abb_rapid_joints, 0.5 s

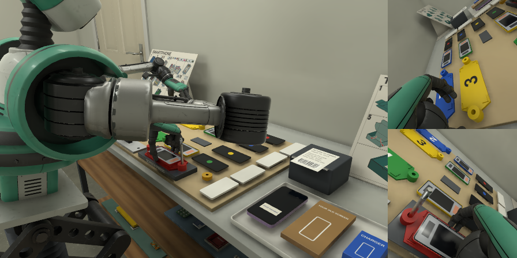R joints 91 35 -96 141 40 -100 104, 354 -28 48, 0 -1 -100, 100 -1 0, 53, tips 15 11 124, 24 79 126, 6 79 125, -10 43 56, -22 42 51. L joints 85 36 -64 35 116 -81 -84, 655 290 58, 5 -16 -99, -26 95 -17, 51, tips 15 -14 125, 24 -79 126, 7 -80 126, -10 -41 66, -22 -39 59. Torso joints 193. Base. Camera -77 -699 437, 59 72 -37, 77 -64 -3
T_ROB_R: MoveAbsJ [90.6,34.8,-96.2,140.8,39.7,-99.6,104.2], vmax, fine, tool0;
T_ROB_R: g_MoveTo 52.5;
T_ROB_R: Set_thumb [15.0,11.3,124.4];
T_ROB_R: Set_index [24.0,78.7,125.7];
T_ROB_R: Set_middle [6.4,78.9,125.5];
T_ROB_R: Set_ring [-10.1,43.3,55.6];
T_ROB_R: Set_little [-22.1,42.2,50.8];
T_ROB_L: MoveAbsJ [85.1,36.3,-63.7,34.6,115.6,-81.3,-83.5], vmax, fine, tool0;
T_ROB_L: g_MoveTo 50.5;
T_ROB_L: Set_thumb [15.2,-14.0,124.6];
T_ROB_L: Set_index [23.5,-79.4,125.6];
T_ROB_L: Set_middle [6.8,-79.6,125.7];
T_ROB_L: Set_ring [-9.7,-40.6,66.4];
T_ROB_L: Set_little [-21.6,-38.5,59.2];
Set_torso [192.6];
Set_base [0.0,0.0,0.0];

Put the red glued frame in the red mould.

T_ROB_R: MoveAbsJ [90.6,34.8,-96.2,140.9,39.8,-99.6,104.2], vmax, fine, tool0;
T_ROB_R: g_MoveTo 57.1;
T_ROB_R: Set_thumb [15.0,8.8,124.3];
T_ROB_R: Set_index [23.8,80.7,125.5];
T_ROB_R: Set_middle [6.5,80.9,125.5];
T_ROB_R: Set_ring [-10.2,43.5,55.5];
T_ROB_R: Set_little [-21.7,42.2,50.7];
T_ROB_L: g_MoveTo 50.6;
T_ROB_L: Set_thumb [15.2,-14.1,124.6];
T_ROB_L: Set_index [23.6,-80.4,125.6];
T_ROB_L: Set_middle [6.8,-79.7,125.7];
T_ROB_L: Set_ring [-9.7,-40.6,66.5];
T_ROB_L: Set_little [-21.4,-38.6,58.7];
Set_base [0.1,0.0,0.0];
